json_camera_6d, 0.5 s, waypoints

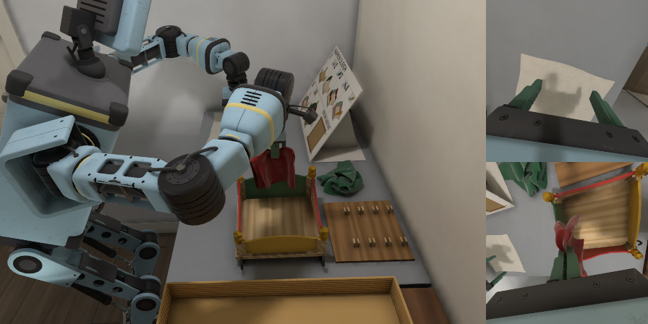R 83 -26 958, 7 67 74, -1 74 -67, 3. L -9 -159 1370, 7 82 57, -100 5 5, 90. Base. Camera 1527, -7 -81 -58
{"right": {"position": [0.083, -0.026, 0.958], "rotation": [0.998, -0.042, -0.056, -0.006, 0.743, -0.669], "gripper": 0.003}, "left": {"position": [-0.009, -0.159, 1.370], "rotation": [-0.013, 0.577, -0.817, -0.998, 0.047, 0.050], "gripper": 0.090}, "base": [0.000, 0.000, 0.000]}

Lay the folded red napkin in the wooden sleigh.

{"right": {"position": [0.083, -0.009, 0.958], "rotation": [0.998, -0.042, -0.055, -0.003, 0.767, -0.641], "gripper": 0.003}, "left": {"position": [-0.009, -0.159, 1.370], "rotation": [-0.014, 0.576, -0.817, -0.997, 0.049, 0.052], "gripper": 0.090}, "base": [0.001, 0.000, 0.000]}
